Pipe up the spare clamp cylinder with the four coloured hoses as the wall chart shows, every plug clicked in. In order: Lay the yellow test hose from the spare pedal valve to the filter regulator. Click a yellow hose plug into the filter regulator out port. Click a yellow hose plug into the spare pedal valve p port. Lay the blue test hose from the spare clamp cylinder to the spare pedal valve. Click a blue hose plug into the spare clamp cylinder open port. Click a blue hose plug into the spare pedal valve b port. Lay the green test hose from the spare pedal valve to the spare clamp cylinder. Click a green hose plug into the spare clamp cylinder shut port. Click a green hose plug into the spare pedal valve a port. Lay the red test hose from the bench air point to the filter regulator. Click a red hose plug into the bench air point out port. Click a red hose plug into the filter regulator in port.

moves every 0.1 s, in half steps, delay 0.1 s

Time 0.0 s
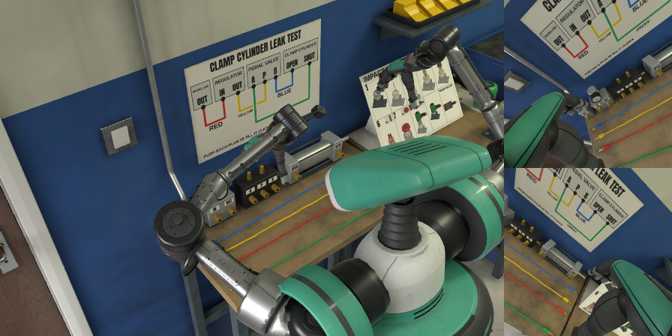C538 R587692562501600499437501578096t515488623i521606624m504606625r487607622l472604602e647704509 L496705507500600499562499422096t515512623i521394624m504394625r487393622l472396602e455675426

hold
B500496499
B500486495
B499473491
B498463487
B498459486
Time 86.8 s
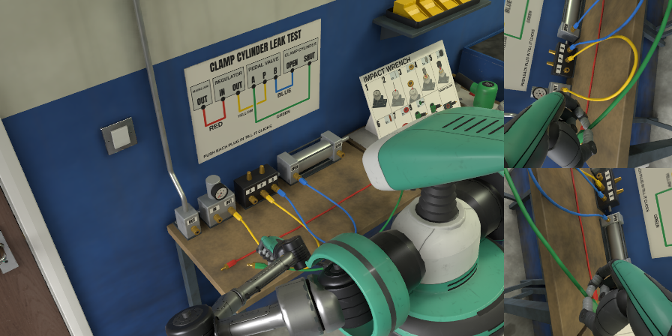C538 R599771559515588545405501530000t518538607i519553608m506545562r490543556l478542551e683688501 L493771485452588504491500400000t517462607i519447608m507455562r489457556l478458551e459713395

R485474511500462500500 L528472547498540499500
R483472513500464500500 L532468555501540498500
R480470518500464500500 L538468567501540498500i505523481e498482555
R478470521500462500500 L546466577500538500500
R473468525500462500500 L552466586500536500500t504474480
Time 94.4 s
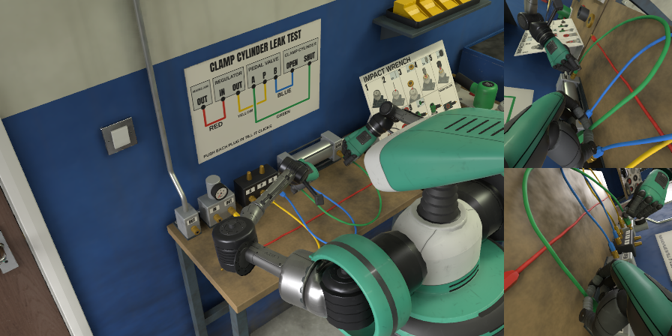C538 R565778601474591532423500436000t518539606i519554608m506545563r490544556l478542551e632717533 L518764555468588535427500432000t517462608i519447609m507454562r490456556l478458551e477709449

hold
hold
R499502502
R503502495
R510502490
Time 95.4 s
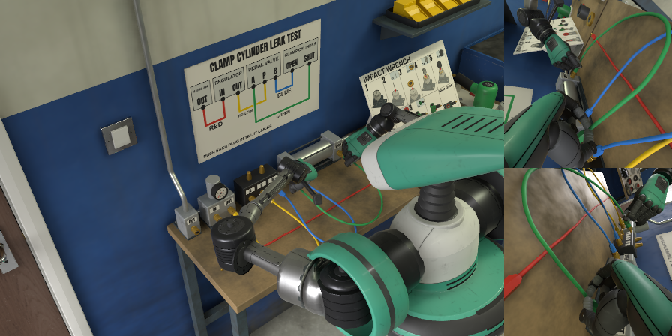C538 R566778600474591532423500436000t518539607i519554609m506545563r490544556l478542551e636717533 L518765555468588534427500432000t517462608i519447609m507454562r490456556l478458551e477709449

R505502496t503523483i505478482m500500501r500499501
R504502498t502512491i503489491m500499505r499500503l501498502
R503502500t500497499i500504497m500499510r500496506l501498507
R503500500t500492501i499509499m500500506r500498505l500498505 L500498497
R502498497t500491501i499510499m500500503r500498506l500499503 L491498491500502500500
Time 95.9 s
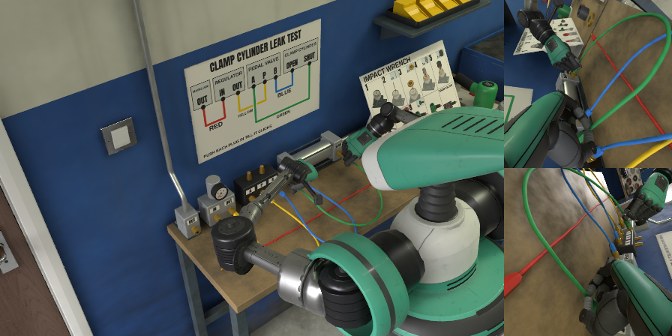C538 R566778600474591531423500436000t517538606i519556607m506543570r490541561l479540555e635717533 L518765555468588535427500432000t517462608i519447609m507454562r490456556l478458551e477709449

R503492495t500493500i499507501m500500502r500500505l500500502 L480498483500504500500
R503484495t500498499i500502500m500499503r500499503l500500502 L471498479500506500500
R503476495m500500503 L466500476500506500500
R502462497t500501500i500499500l500500501 L464500474500506500500
R499454494 L465500473500506500500
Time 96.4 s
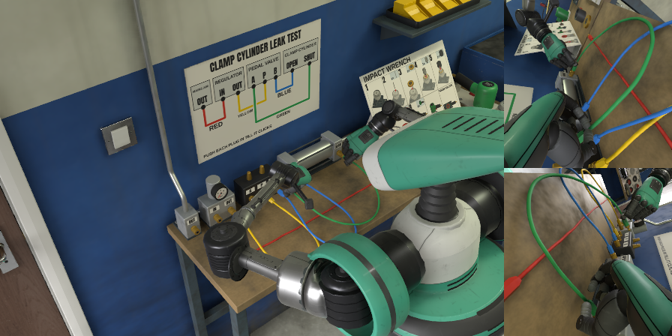C538 R567775599475591531423501436008t517530606i518564607m506543574r490540566l478539558e637716532 L512765551469588536424500435000t517462608i519447609m507454562r490456556l478458551e473709445

R480454473500504500500l501500501 L467498477500506500500
R458462448502508501500r500501500 L469498478500506500500
R446474432503514502500e548486488 L472498480500506500500
R445484429504516505500e544486487 L477500481500506500500
R450490432504516505500 L479500485
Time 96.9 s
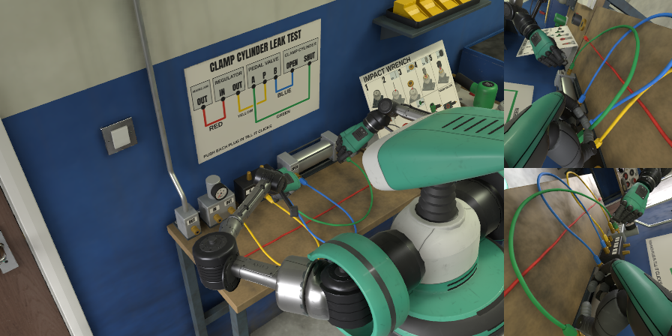C538 R559765589477591535419501442008t517531606i518564608m506543574r490540566l479540559e645713531 L504765545471588538421500439000t517462608i519447609m507454562r490456556l478458551e468709438

R456494441504516505500 L480498486498504499500
R465498456504514505500 L484500488
R474500467502510504500 L487500491
R487500481 L492500494499502502500
R496500492502502501500
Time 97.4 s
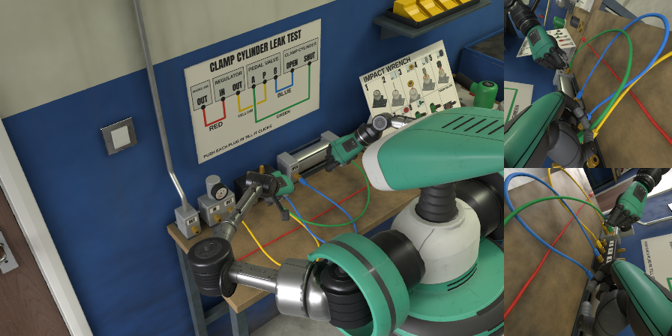C538 R550764577478589540412500452008t517531606i518564608m506543574r490540566l479540559e651711529 L500765542472588538419500441000t517462608i519447609m507454562r490456556l478458551e466709434

L500498500500500500500
R500500500
hold
hold
L495516497498498499500
L488532496495496497500e502506501
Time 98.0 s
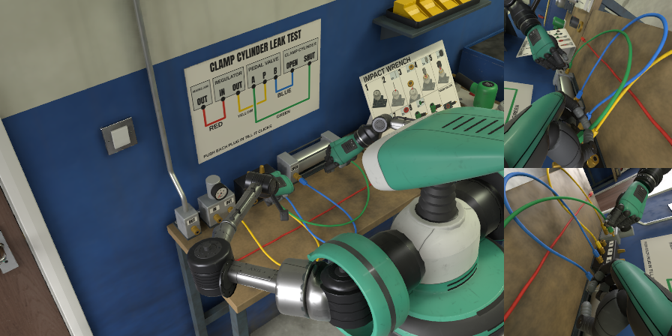C538 R550764577478588541412500452008t517531606i518564608m506543574r490540566l479540559e651711529 L500765542472588538419500441000t517462608i519447609m507454562r490456556l478458551e466708433

L482544494493496495500
L480542498493496495500
L484540498493496495500
L486530502495496497500
L488522503
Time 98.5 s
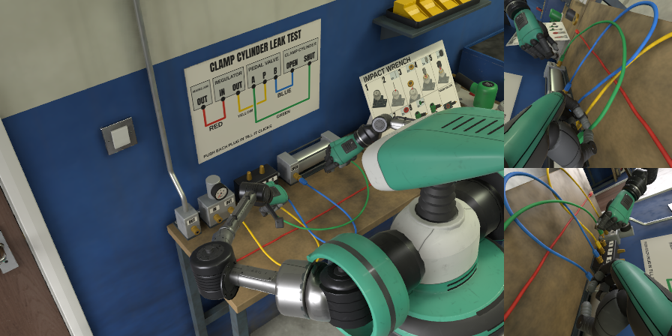C538 R550764577478588541412500452008t517531606i518564608m506543574r490540566l479540559e651711529 L496775541475591532421500438000t517462608i519447609m507454562r490456556l478458551e467712434

L488516506498498499500
hold
hold
hold
hold
L496498502
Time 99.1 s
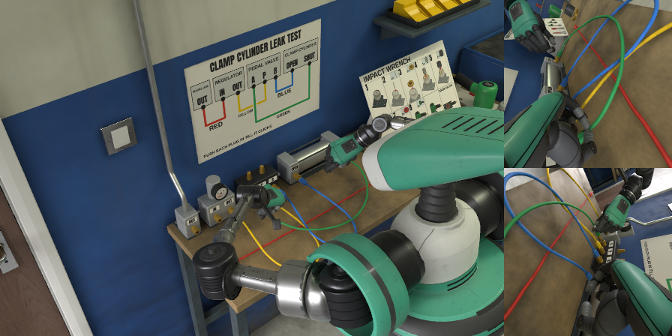C538 R550764577478588541412500452008t517531606i518564608m506543574r490540566l479540559e651711529 L494778542475592531422500437000t517462608i519447609m507454562r490456556l478458551e468713435

L494496505
L494496508
L495498507
L495498507
L495498507
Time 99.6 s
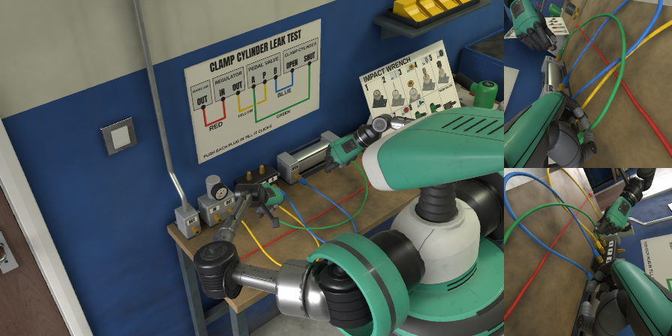C538 R550764577478588541412500452008t517531606i518564608m506543574r490540566l479540559e651711529 L493778543475592531422500437000t517462608i519447609m507454562r490456556l478458551e468713436

L494500508
L495500507
L498500503
Lt502484490i503514490
Lt503482488i504516488
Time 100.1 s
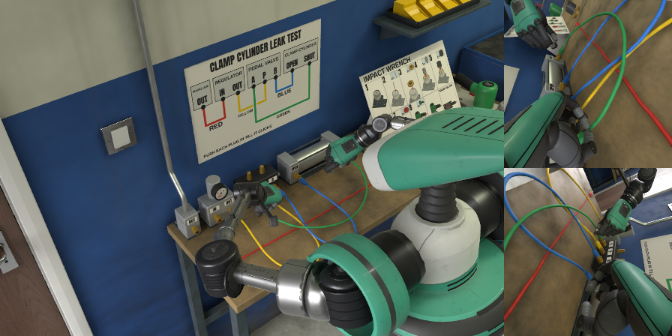C538 R550764577478588541412500452008t517531606i518564608m506543574r490540566l479540559e651711529 L492777545475592531422500437000t517462607i519447609m507454562r490456556l478458551e469714437

R500500500 Lt503480486i504518486
Lt504478484i505520484
L496500502t504475481i505523481
L495500504t505474480i506523480
L493500507
L491500509
L489500512
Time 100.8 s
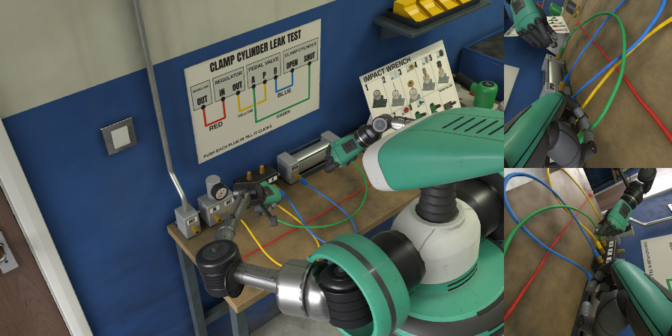C538 R550764577478588541412500452008t517531606i518564608m506543574r490540566l479540559e651711529 L491778545475592531422500437000t517461607i519447608m507454562r490456556l478458551e470714437

L488500513500500500500
L488500513
L485498514
L484498516
L481498516
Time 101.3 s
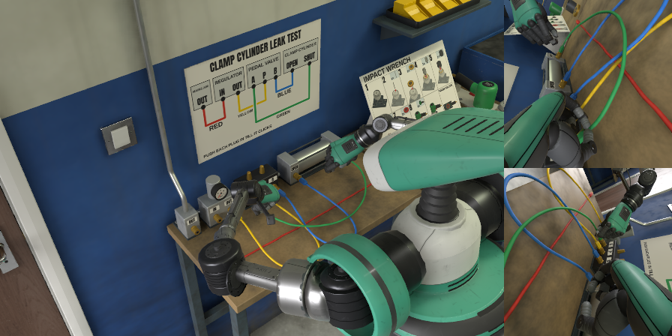C538 R550764577478588541412500452008t517531606i518564608m506543574r490540566l479540559e651711529 L490778547475592530422500438000t518461607i519447608m507454562r490456556l478458551e471715439

L479498519
L476498523
L479500522
L475498521t504474481
L497504505500500500500i505523482
